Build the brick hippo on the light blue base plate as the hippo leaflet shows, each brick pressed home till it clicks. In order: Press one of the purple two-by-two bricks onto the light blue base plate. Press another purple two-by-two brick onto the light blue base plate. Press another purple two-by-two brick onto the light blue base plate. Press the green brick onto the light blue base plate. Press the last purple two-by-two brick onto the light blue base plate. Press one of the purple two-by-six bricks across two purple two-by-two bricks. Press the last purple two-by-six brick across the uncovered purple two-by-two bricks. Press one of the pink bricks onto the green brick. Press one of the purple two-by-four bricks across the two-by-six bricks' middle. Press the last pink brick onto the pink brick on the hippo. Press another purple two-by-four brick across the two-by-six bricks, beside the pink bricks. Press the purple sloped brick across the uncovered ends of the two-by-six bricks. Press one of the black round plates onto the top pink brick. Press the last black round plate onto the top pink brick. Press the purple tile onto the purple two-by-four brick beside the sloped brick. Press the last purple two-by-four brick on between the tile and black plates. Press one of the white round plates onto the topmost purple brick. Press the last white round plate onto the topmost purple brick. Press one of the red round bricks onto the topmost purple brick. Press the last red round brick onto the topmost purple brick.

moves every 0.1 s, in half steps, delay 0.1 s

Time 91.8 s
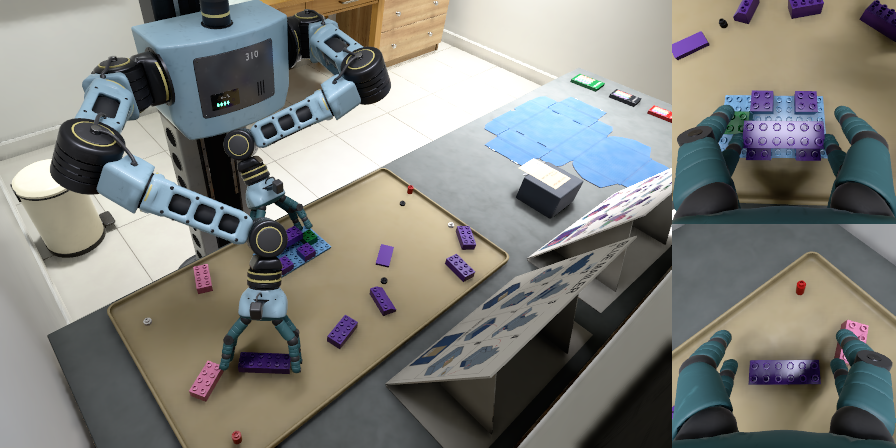C545 R475685348499578437400500500109t519437631i519563631m481563631r481437631e408607391 L477683426542578453425500434109t519563631i519437632m481447634r481553634e520610475

R499528502 Li500498500m500518505r500482505
R501516503 Lt500501500m500516503r500485503
R502508501 Lm500514502r500487502
Lm500512502r500489502
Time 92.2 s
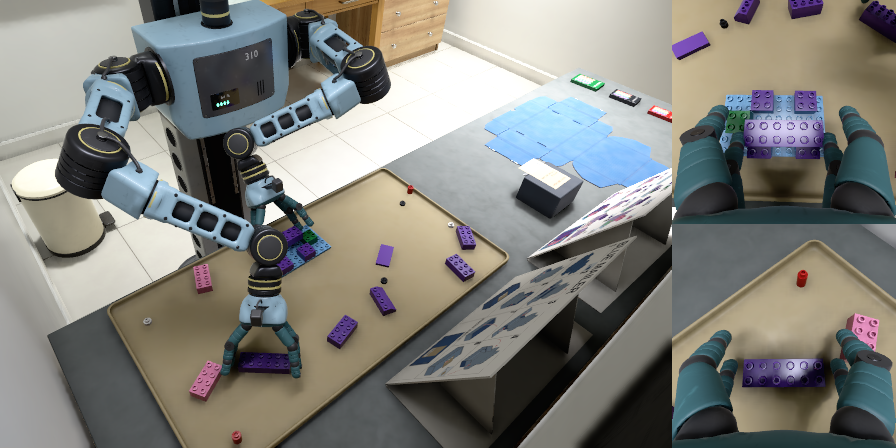C545 R475689348500578437400500500109t519437631i519563631m481563631r481437631e409609391 L477683426542578453425500433112t519566631i519434631m481445636r481554636e520609475

Lm500509501r500491501
Lm500507501r500493501
Lm500505500r500495500
Lm500503499r500497499
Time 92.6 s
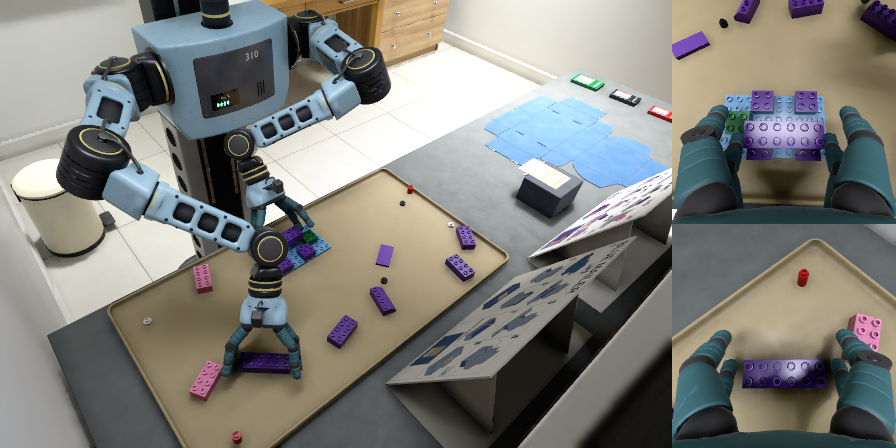C545 R475690348500578437400500500109t519437631i519563631m481563631r481437631e409610391 L478684426542578453425500433112t519566631i519434631m481445636r481555636e520610475

Lm500501499r500499499
Lm500498499r500501499
Lm500496499r500503499
Lm500495498r500505498
